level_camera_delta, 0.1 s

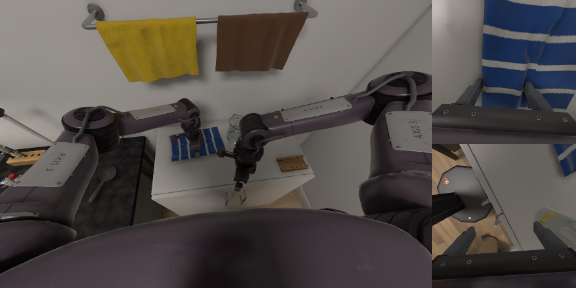R 98 582 215, -1 100 0, 23 1 97, 110. L -107 671 395, -1 100 0, -23 0 97, 79. Base. Camera 1040, 0 84 54, 100 0 0

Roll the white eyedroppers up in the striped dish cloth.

R500500500 L501500497500500500497 B500500500
